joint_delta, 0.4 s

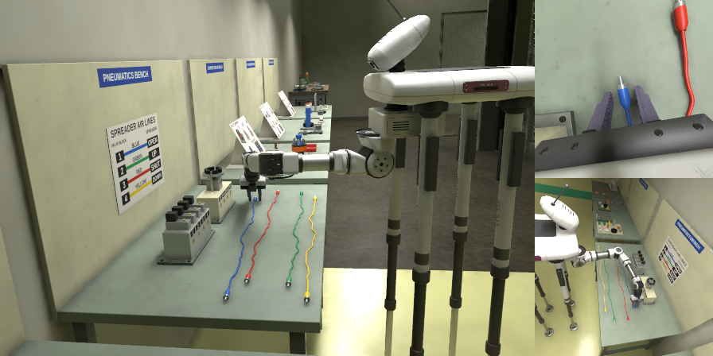R joints -10 93 99 92 -99 -56 15, 679 -413 815, -3 -42 -91, -100 8 0, 34. Torso joints 580. Base. Camera 622 1487 1420, 0 -97 -26, -100 2 -5

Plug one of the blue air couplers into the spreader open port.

R501499501499501501500466 B500500500
